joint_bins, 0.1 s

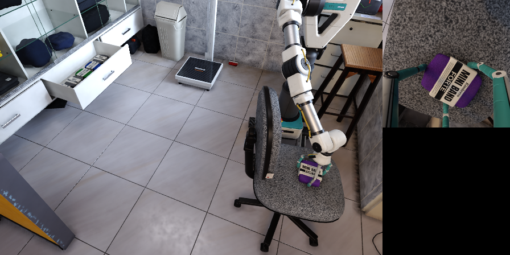R joints 72 -3 -124 31 -75 54 49, 610 42 520, 0 0 -100, -97 22 0, 122, tips 0 -62 200, 61 34 200, -61 34 200. Torso joints 294. Base. Camera 1411 -461 1650, -67 -12 -73, -17 99 0

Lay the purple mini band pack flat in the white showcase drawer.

128 128 128 128 128 128 128 149 128 128 128 128 128 128 128 128 128 128 128 128 128
